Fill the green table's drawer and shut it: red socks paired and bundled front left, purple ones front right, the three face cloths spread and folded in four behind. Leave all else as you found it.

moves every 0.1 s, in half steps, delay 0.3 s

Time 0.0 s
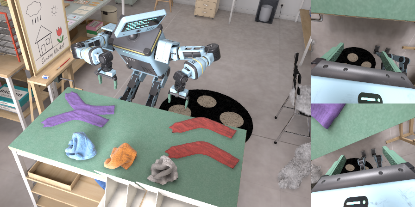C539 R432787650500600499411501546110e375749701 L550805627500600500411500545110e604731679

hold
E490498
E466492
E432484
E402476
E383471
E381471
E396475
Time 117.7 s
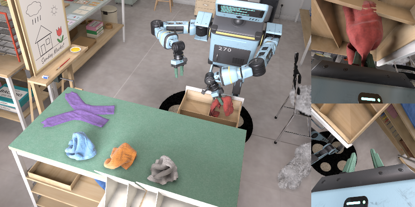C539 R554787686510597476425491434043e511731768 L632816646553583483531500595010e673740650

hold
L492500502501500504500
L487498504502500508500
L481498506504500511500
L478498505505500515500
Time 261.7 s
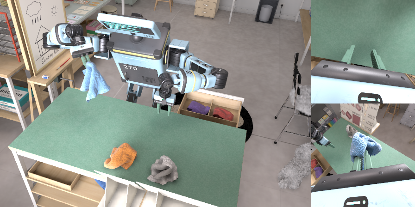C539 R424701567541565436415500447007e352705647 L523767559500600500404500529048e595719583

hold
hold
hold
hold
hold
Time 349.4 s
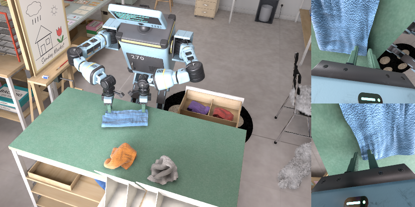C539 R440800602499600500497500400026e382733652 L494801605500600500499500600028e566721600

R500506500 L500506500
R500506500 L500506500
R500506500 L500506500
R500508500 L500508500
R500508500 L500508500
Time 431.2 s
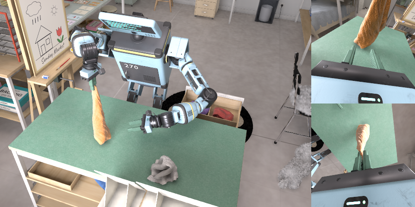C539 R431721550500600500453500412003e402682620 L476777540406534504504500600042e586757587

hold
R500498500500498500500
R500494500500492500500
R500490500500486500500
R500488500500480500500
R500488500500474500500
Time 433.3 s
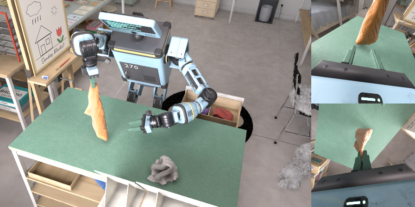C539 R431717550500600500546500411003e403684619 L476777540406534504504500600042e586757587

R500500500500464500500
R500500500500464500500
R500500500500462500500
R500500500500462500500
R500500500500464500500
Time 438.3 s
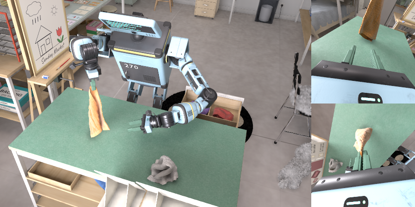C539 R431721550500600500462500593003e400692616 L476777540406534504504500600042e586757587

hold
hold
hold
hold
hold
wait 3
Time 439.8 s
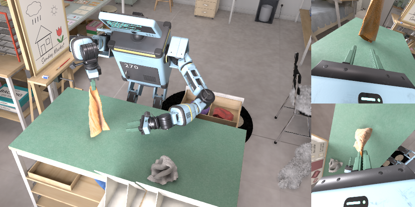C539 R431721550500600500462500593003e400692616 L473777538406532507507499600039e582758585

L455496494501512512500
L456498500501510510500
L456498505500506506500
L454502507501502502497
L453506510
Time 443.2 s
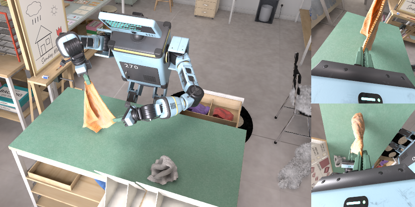C539 R424718559525597504482501598003e383692624 L457763539416551520524501597003e564742573

R484500509501518481500 L531450520492502473500e504432499
R486500508502516479500 L529452521492502473500
R488504510500516479500 L525456520492504473500
R492504509501516481500 L520456517492504471500
R495506510499516482500 L517458516492502471500
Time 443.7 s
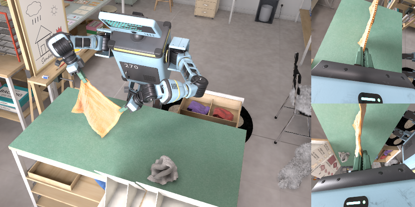C539 R419718562543590500498501600003e372697630 L465750544433572517525500597003e567724572

R495510512496516480500 L515460516492502473500
R496516516496516480500e459538537 L515462514492502473500
R499522517496516480500e461542536 L514462513492502471500
R501526516496518480500 L512464511492502473500
R503526516496516480500 L512468511492502473500
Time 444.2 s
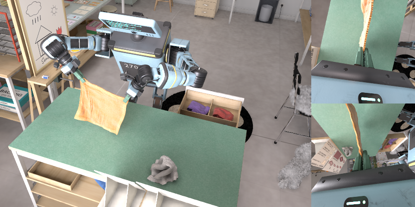C539 R417720565559581491513501599003e361704638 L471738548454588513528500596003e562710573

R504524513497512484500 L509474508494502479500
R503518512499510490500 L506480505496502485500
R502510506 L504492501
L502498501499500496500
R498500499500500500500 L502500499
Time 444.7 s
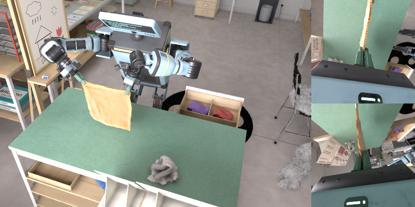C539 R417726569570568479528501596003e352714649 L474728552477597507530500595003e554699574

hold
R498500501
hold
hold
hold
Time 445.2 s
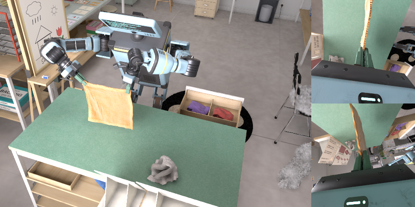C539 R417727570571567478530500595003e351715651 L474727552481598506530500595003e552697575

hold
hold
hold
hold
hold
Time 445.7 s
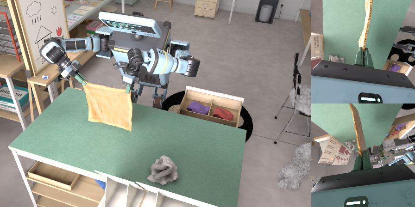C539 R417727570571567478530500595003e351715651 L474727552480598506530500595003e552697575

hold
hold
hold
hold
hold
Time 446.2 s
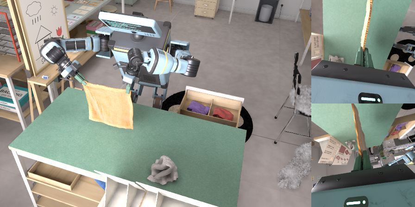C539 R417727570571567478530500595003e351715651 L474727552480598506530500595003e552697575

hold
hold
hold
hold
hold
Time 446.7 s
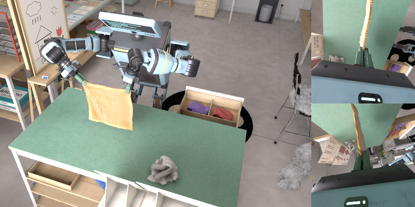C539 R417727570571567478530500595003e351715651 L474727552480598506530500595003e552697575

hold
hold
hold
hold
hold
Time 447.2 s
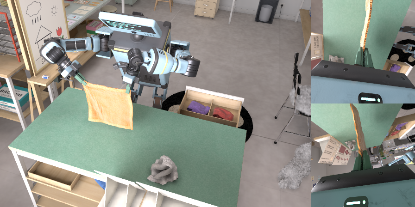C539 R417727570571567478530500595003e351715651 L474727552480598506530500595003e552697575

hold
hold
hold
hold
hold
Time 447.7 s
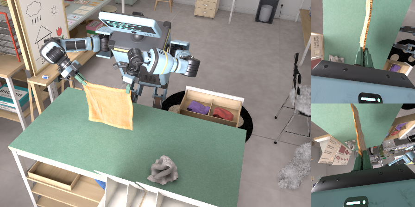C539 R417727570571567478530500595003e351715651 L474727552480598506530500595003e552697575

hold
hold
hold
hold
hold
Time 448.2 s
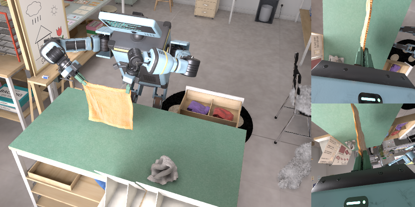C539 R417727570571567478530500595003e351715651 L474727552480598506530500595003e552697575

hold
hold
hold
hold
hold
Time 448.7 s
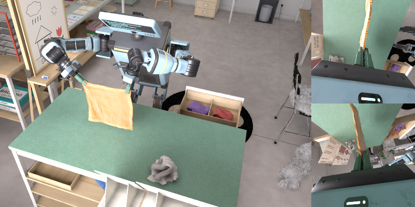C539 R417727570571567478530500595003e351715651 L474727552480598506530500595003e552697575

hold
R504502513 L506500513e514494504
R509502531501500502500 L511502530e524494505
R516504549501500504500 L516504547e533500505
R520506561502500506500 L519506559e537500506
R521508565504500505500 L520508563498502501500e540500507
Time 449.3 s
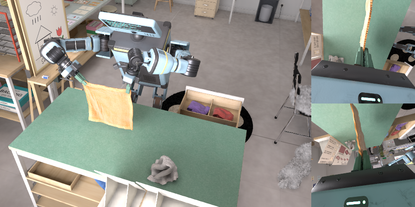C539 R418727571571567478530500595003e350716651 L475727553480598507530500595003e553697575

R521510565504502505500 L521510565e538500508
R522516569 L523516566e538502508
R521518571501500502500 L524518568
R520524567 L521524567
R518532555 L518532555
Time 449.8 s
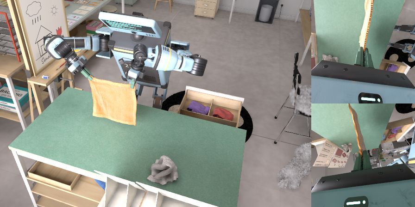C539 R423729586568570478531500595003e346715661 L479729568480598505530501595003e563696577

R508542527 L510542526
R498550499 L499550496
R490554474e500512492 L492554473e500522492
R486554460 L487554462
R485550456 L485548456
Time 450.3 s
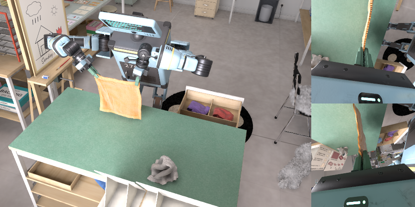C539 R427737601567571478531501595003e343719671 L484737583480598506531501595003e569699577

R485546454 L484544453
R484540451 L483542449
R481540447 L482540447
R482540447 L482538447501500502500
R482540447 L482540447e483518492
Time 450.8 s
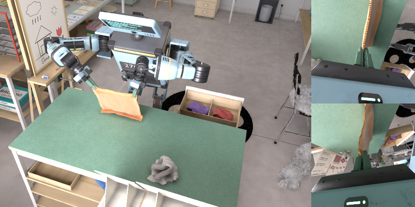C539 R424751591568570479530500595003e344723667 L480751573480598506531500595003e567706574

R483540449 L483540449
R482542451e513510467 L484540451
R482544451 L484542453
R484544451 L484544453
R484544453 L484544453
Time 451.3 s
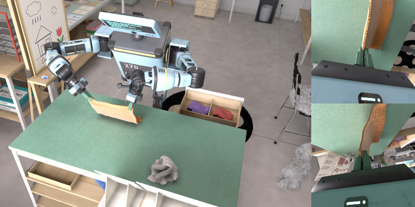C539 R420762576568571479530500595003e347728657 L476762558480598507531500595003e561713572

R485544454 L484546453
R485544454 L485546454
R484546453 L485546454e470520498
R484546453 L484544453e464518498
R484546453 L482544453
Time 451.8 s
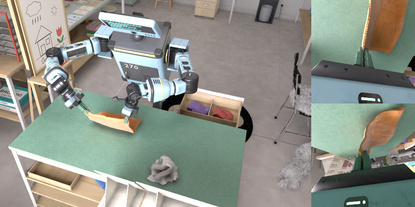C539 R416774564568570479530500595003e352733648 L472774546480598507531500595003e553720570

R485546454 L483546455500500500500
R484544453 L485544454
R484546453 L485544454
R484542453 L485544456500500500500
R487534462 L487536464
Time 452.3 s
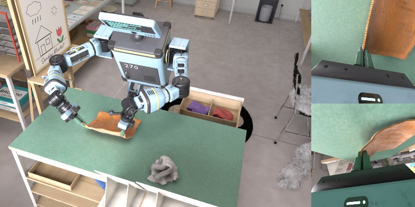C539 R411788550568570479530500595003e360740638 L467788532480598506531500595003e542727570

R490524474 L490526474
R494512487 L494512487
R499504496499500502500
hold
hold
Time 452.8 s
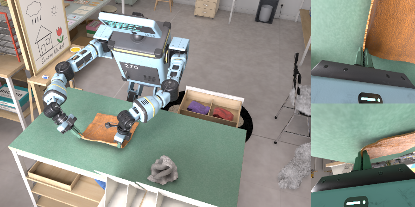C539 R408798539568570479530499595003e371745627 L464798521480598507531500595003e528734572

hold
hold
R501488502 L502486501
R502472506500502500500 L504472505
R504460513 L506460513
R506452519 L510454520e533468492
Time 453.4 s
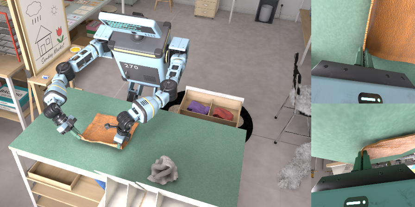C539 R408799539567571479530500595003e372745627 L464799521480598506530500595003e528734572

R507452525 L511450524498498501500
R511454532498500499500 L513454530
R514460540496500499500 L515460537496500501500
R513464544494500502500e460476543 L515464544494502502500
R514476548492500502500e463478544 L515474546492500502500
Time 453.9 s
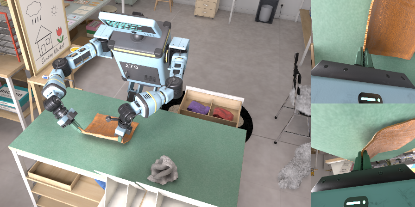C539 R409789542567571478531501595003e365740632 L465789524480598506530501595003e536727570

R516484547490500503500 L515484546490500503500
R516492549488500503500 L516492547488500503500
R517494551487500504500 L519496551487500504500e556486507
R515496552485500504500 L519496551485500504500e552484508
R515498552485500506500 L516496549483500505500e544486508
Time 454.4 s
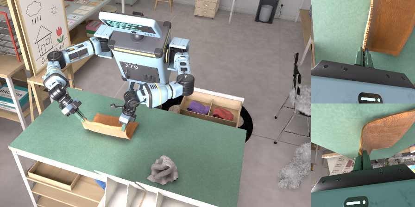C539 R412780553566570474531507595003e355735644 L469780535478598500529507595003e550722570

R516506547483500507500 L515506546483500505500
R515514544483500505500 L515514544483500507500
R513526544483500505500 L514524542483502507500
R512534542481500507500 L512532540481500506500
R511538538481500506500 L511536536481500506500
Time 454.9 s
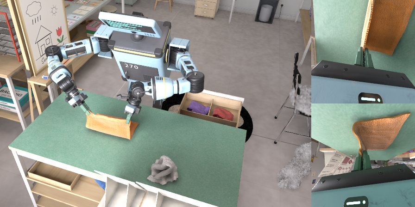C539 R417779568562569462530523592003e347734658 L474779551473595484529523593003e563719572

R510540535483500505500 L510540535481500506500
R511542532483500507500 L511542530483500505500
R509540531485500506500 L510540528485500504500
R507534525488498503500 L506534521487500506500
R504524515492500502500 L504526513491500505500e502518501
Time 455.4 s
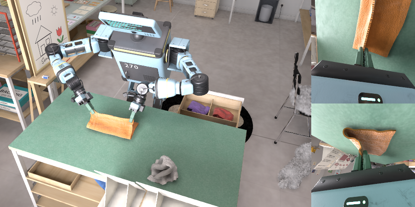C539 R421788580558564451529541587003e344737669 L477788562468589468527541587003e569724573

R502514506494500502500 L502514508
hold
hold
R500500500
hold
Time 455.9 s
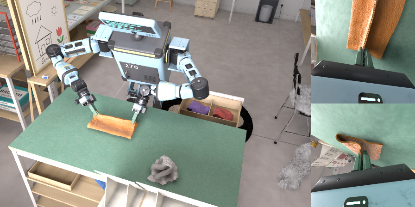C539 R423796585557561445527549583003e344740673 L479796567465585460526550583003e571730573

hold
R501504504501502504500 L502502501
R502506508502504508500 L503506503498498499500
R503508510504506513500 L504510507
R501510512505508517500 L505510511
R503510512505510517500 L505510511
R503510512507510517500 L505510511
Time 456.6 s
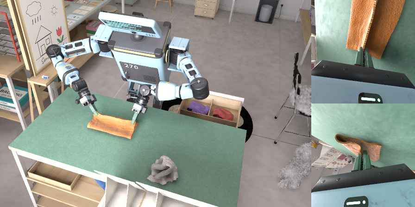C539 R423797586555562444527550582003e344741673 L479796568465585460526550583003e570731573

R501510512505510517500 L505510511499500498500
R501510512504508515500e507504481 L503510512
R501508510504508513500 L503508510
R500506508503506510500 L504506505
R501504504502502506500 L503502503
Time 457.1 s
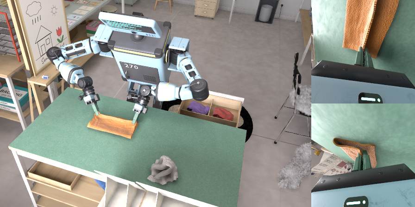C539 R424799589539573444526550583003e345744670 L480799571466585459526550583003e570733574

L501500502
R498500501
hold
R498500501500502500510 L500500500500500500510
R498500501500502500509 L502498499500500500509
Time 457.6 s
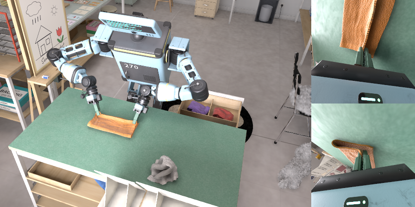C539 R424801590531577444526550583003e346745667 L481801572466585459526550583003e570734574

R498498501502500499518 L502496499500500500513
R497492503508500500500 L502492499506500498500
R492486507512502499513 L507486502511500495513
R484474511518502499500 L515474502518500491500
R477462515524502497500 L520464503522498489500
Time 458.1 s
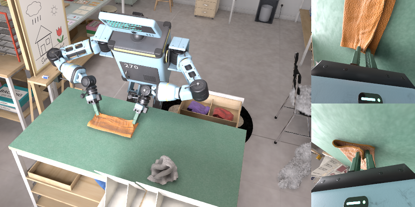C539 R424800591531577445526549583023e346744668 L481800572466585460526549583023e570734574

R479460514522502496500 L520464503518498491500
R485468513516502497500 L516470504514500492500
R492482507508500500500 L509482502
R497496503502500499503 L502494499502500499503
R500500500500500500500
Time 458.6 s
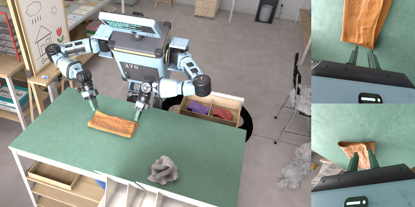C539 R419792594532585459529533590029e344737669 L485792573473593474528534590029e573726574

hold
hold
hold
R494498500502500499500 L501500498502492499500e498492499
R485494500504500501500 L501500496506484500500
R477490500505500503500 L498500492508476500500
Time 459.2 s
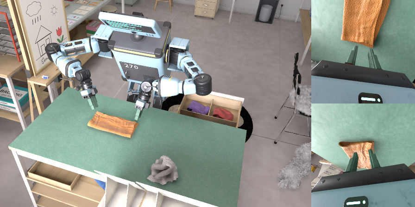C539 R418790595532586461529531591032e344736669 L486790573474593476529531591032e574724574

R473490500507500502500 L499500490509470502503
R468488499506500500500 L500498492509466502500
R469486501506500500500 L500496492511466501500
R471486500509502502500 L500496492510466499500
R471486500509502502500 L499498490508466500500
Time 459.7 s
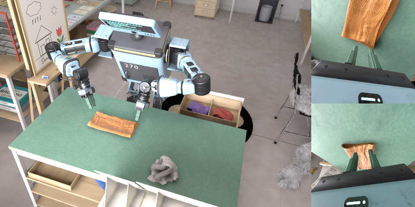C539 R414789595531588464529527592032e344734671 L486790571478595477512526596035e572724574

R471486500507500502500 L498498492509468502500e484496496
R471486500507500502500e497484505 L498498492511468501503
R469486501507500502500 L500498492511466501500
R469486501507500502500 L500498492511466501500
R471488500509500502500 L498498492510466499500
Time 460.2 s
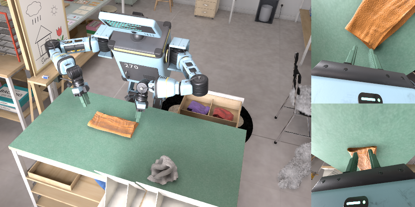C539 R406785595530590470529522593032e343732674 L485790569484597479484518597035e568724573

R471486500509500502500 L498498492508466500500
R471486500507502502500 L500498492509466502500
R471486500507502502500 L500498492511466501500
R471486500509500502500 L498498492511468501503
R469488501509500502500 L498498492511468501500e491496498
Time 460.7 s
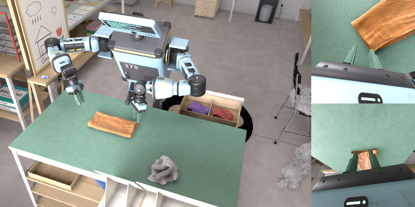C539 R397781595528593477529514595032e342729675 L485789567491598485450509586038e565725572

R469488501507500502500 L498498492510466499500
R471486500506500500500 L498496492508466500500
R471486500506500500500 L498498492509466502500
R471486500507500502500 L498498492511466501503
R471486500509500502500 L498498492511468501500
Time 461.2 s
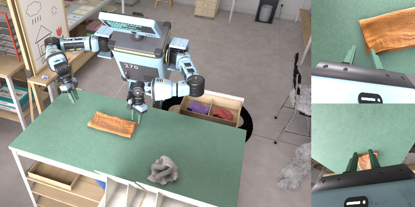C539 R389777595526595484529508595032e342727675 L484788564494600492425501566041e563725571

R471486500509502502500 L498496492508468500500
R475490501505502503500 L498498494506474500500
R484492501502500501500 L497498497506482500500
R492496500 L499500498504490501500
L500500500
